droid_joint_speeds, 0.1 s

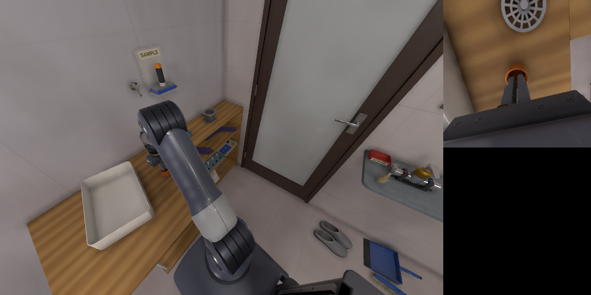R joints 5 50 74 0 56 -12, 582 -41 51, 0 0 -100, 14 -99 0, 6. Torso joints 531. Base. Camera -1 95 700, 50 -51 -70, -71 -70 0

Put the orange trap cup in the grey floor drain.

[0.00, 0.11, 0.01, 0.00, -0.12, 0.00, 0.93, 0.000, 0.000, 0.000, 0.00]
